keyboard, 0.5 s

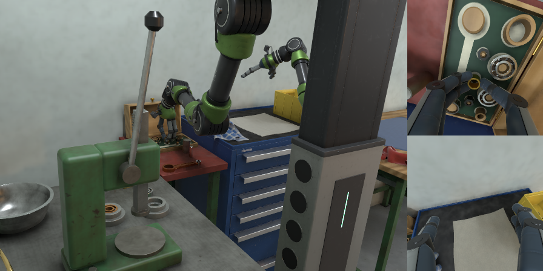R 272 296 1777, -31 64 70, 91 0 40, 126, tips 0 -75 146, 12 74 147, -12 74 147. L -129 552 1549, 3 100 -4, -68 5 73, 13, tips 0 16 145, 12 -13 146, -12 -15 147. Base. Camera 1489, 2 33 95, 100 -6 0

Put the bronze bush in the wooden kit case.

L> f4 x13
